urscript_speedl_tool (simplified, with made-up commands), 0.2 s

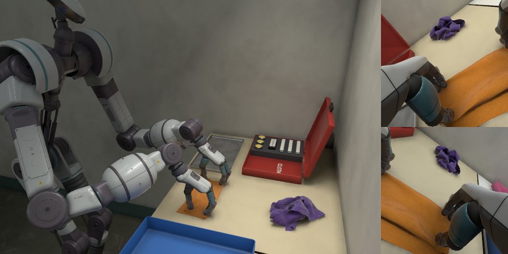R 30 781 1071, -1 100 0, 95 1 -32, 44, tips 21 27 154, 30 93 155, 6 90 155. L 100 781 1276, -1 100 1, -95 -1 33, 53, tips 21 -21 153, 30 -96 154, 6 -94 154. Base. Camera 802, 0 38 92, 100 0 0

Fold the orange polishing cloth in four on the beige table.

right: speedl(in_tool([0.001, -0.011, 0.001, 0.00, 0.00, 0.00]), a=5)
right: rq_move(141)
right: set_thumb([0.002, -0.015, 0.001])
right: set_index([0.005, 0.006, 0.005])
right: set_middle([0.000, 0.009, -0.001])
left: speedl(in_tool([0.000, 0.011, -0.005, 0.00, 0.00, 0.00]), a=5)
left: rq_move(128)
left: set_thumb([-0.002, 0.000, 0.005])
left: set_index([0.000, -0.007, 0.000])
left: set_middle([0.000, -0.005, 0.001])
set_base([0.000, 0.000, 0.00])
